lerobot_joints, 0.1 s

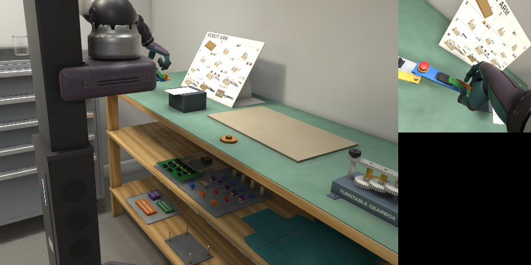R joints -89 83 -67 65 40 50 56, 467 490 960, -3 -6 -100, 98 -21 -2, 7, tips 18 31 106, 18 63 108, 6 43 74, -10 41 65, -22 40 59. Torso joints 816. Base. Camera -328 -950 1301, 54 76 -36, 82 -57 4
{"j1.pos": -89.2, "j2.pos": 82.5, "j3.pos": -66.6, "j4.pos": 64.9, "j5.pos": 39.8, "j6.pos": 50.1, "j7.pos": 55.7, "grip.pos": 7, "thumb_x.pos": 17.8, "thumb_y.pos": 31.2, "thumb_z.pos": 106.4, "index_x.pos": 18.2, "index_y.pos": 62.5, "index_z.pos": 108.2, "middle_x.pos": 6.5, "middle_y.pos": 43.3, "middle_z.pos": 74.4, "ring_x.pos": -10.2, "ring_y.pos": 41.1, "ring_z.pos": 65.2, "little_x.pos": -21.7, "little_y.pos": 39.8, "little_z.pos": 58.7, "t1.pos": 816.4, "forward.pos": 0.0, "left.pos": 0.0, "turn_left.pos": 0.0}

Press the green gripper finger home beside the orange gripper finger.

{"j1.pos": -89.4, "j2.pos": 82.0, "j3.pos": -66.1, "j4.pos": 65.9, "j5.pos": 40.1, "j6.pos": 48.3, "j7.pos": 54.1, "grip.pos": 0, "thumb_x.pos": 17.8, "thumb_y.pos": 36.2, "thumb_z.pos": 106.4, "index_x.pos": 18.2, "index_y.pos": 57.5, "index_z.pos": 108.2, "middle_x.pos": 6.5, "middle_y.pos": 43.4, "middle_z.pos": 74.5, "ring_x.pos": -10.2, "ring_y.pos": 40.7, "ring_z.pos": 65.7, "little_x.pos": -20.9, "little_y.pos": 38.8, "little_z.pos": 59.4, "t1.pos": 816.4, "forward.pos": 0.0, "left.pos": 0.1, "turn_left.pos": 0.0}
